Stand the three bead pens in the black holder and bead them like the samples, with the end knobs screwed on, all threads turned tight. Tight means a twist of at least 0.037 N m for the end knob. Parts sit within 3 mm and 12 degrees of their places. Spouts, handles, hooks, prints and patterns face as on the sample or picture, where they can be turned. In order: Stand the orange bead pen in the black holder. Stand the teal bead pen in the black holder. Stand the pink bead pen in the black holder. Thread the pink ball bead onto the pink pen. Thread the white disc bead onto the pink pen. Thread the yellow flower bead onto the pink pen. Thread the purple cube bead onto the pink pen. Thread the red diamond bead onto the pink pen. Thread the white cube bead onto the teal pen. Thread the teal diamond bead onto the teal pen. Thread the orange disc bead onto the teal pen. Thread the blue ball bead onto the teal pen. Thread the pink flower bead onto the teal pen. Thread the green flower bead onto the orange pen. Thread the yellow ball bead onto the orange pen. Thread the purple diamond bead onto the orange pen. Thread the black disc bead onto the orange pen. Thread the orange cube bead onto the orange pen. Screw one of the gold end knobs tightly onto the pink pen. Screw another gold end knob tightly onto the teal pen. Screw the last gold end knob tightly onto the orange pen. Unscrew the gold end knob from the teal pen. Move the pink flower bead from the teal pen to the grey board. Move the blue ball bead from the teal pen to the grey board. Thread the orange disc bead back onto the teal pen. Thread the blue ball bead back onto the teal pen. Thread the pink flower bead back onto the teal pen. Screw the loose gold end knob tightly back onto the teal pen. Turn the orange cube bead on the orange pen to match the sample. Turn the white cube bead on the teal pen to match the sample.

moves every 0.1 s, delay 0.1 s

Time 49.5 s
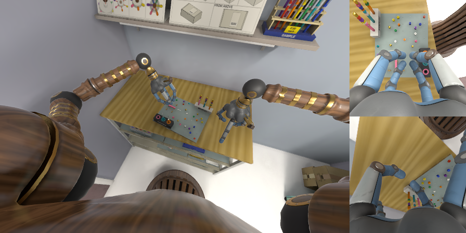C556 R583655339500600500413500549024t500479663i646500657m500522663r354500657e665566277 L496648378541588477520466408019t500520679i520500679m500481678r480500679e380597338

L523509513514500523500e542458542
L523522512513500521500e548471536
L520538511511500518500e548489527
L514548508509500515500e543503518
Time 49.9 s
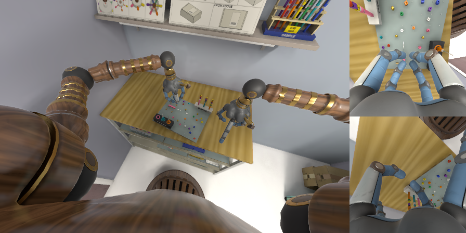C556 R583655339500600500413500549024t500479663i646500657m500522663r354500657e665566277 L505659385510599494527492404019t500520679i520500679m500481678r480500679e399584354

L507545504506500509500e530512509
L503533501503500504500e516513503
L499517499
L498505499501500500500
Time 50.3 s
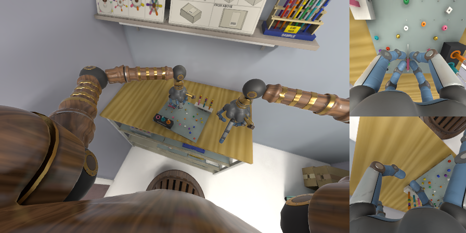C556 R583655339500600500413500549024t500479663i646500657m500522663r354500657e665566277 L507673386500600499527499404019t500520679i520500679m500481678r480500679e408587356

hold
hold
L499510499
L500520499500499500500
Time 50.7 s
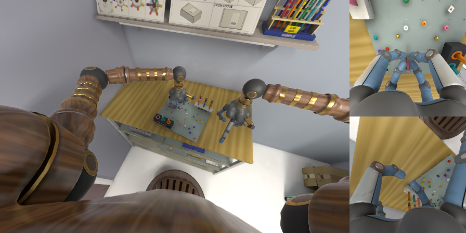C556 R583655339500600500413500549024t500479663i646500657m500522663r354500657e665566277 L507675387500600500527500404019t500520679i520500679m500481678r480500679e408589356

L500521499
L499518498
L498513499e503505499
L499507499
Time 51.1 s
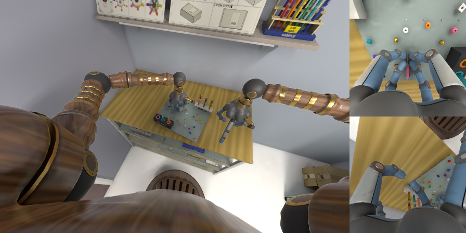C556 R583655339500600500413500549024t500479663i646500657m500522663r354500657e665566277 L507684386500600500528500404019t500520679i520500679m500481678r480500679e409593355

hold
hold
Lt500498500i498500500m500502500r503500500
Lt500496500i495500500m500504500r505500500
Lt500496500
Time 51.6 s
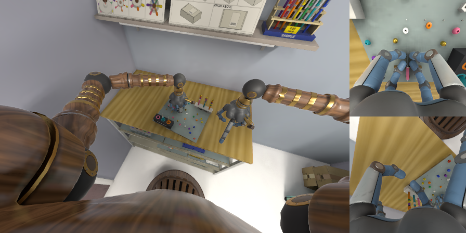C556 R583655339500600500413500549024t500479663i646500657m500522663r354500657e665566277 L507685386500600500528500404018t500519679i519500679m500481678r481500679e409594355

Lt500496500i495500500m500504500r506500500
Lt500496500i495500500m500504500
Lt500499499i497500498m500502499r503500498
Lt500496498i493500496m500506497r507500496
